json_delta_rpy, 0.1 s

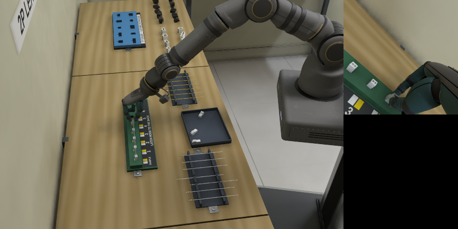R 640 143 845, 4 1 -100, 98 20 4, 0, tips 13 32 104, 14 47 106, 5 38 55. Base. Camera 364 1084 1647, 12 -77 -63, -99 -16 0

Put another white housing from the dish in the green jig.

{}
